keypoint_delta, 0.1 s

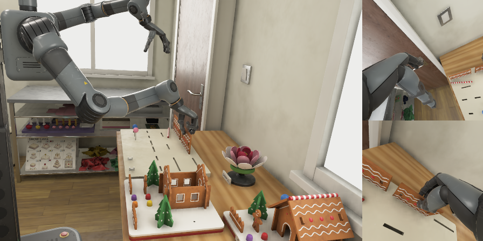R 57 419 1222, 0 100 0, 97 0 23, 8, tips 17 35 124, 25 60 124, 6 59 125, -13 40 66. L -115 84 1462, 0 100 0, -89 0 -47, 96, tips 17 13 122, 29 -106 123, 6 -107 125, -18 -107 121. Base. Camera 513, 2 29 96, 100 -8 0

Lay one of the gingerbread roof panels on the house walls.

R500502500507500502492500498t500505500i500496500m500494500r500500500 L500500500
